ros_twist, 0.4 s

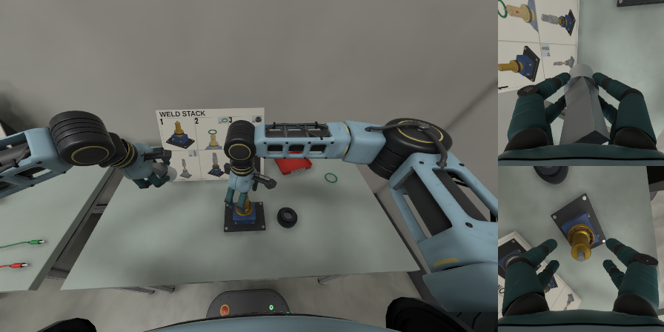R 402 0 156, 0 0 -100, -88 47 0, 68, tips 18 -41 131, 19 43 131, -19 43 131, -19 -43 131. L 451 241 233, 44 -6 -90, -90 -5 -43, 29, tips 19 23 131, 19 -22 131, -19 -22 131, -19 23 131. Base. Camera 132 -2 607, 66 -3 -75, -5 -100 0

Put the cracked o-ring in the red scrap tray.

right_twist: {linear: {x: 0.001, y: 0.001, z: -0.102}, angular: {x: 0.00, y: 0.00, z: 0.00}}
right_gripper: {position: 0.053}
right_thumb: {thumb_x: 0.000, thumb_y: 0.018, thumb_z: 0.000}
right_index: {index_x: 0.000, index_y: -0.025, index_z: 0.000}
right_middle: {middle_x: 0.000, middle_y: -0.022, middle_z: 0.000}
right_ring: {ring_x: 0.000, ring_y: 0.025, ring_z: 0.000}
left_twist: {linear: {x: 0.000, y: 0.000, z: 0.000}, angular: {x: 0.00, y: 0.00, z: 0.00}}
left_gripper: {position: 0.014}
left_thumb: {thumb_x: 0.000, thumb_y: 0.000, thumb_z: 0.000}
left_index: {index_x: 0.000, index_y: 0.000, index_z: 0.000}
left_middle: {middle_x: 0.000, middle_y: 0.000, middle_z: 0.000}
left_ring: {ring_x: 0.000, ring_y: 0.000, ring_z: 0.000}
cmd_vel: {linear: {x: 0.000, y: 0.000}, angular: {z: 0.000}}
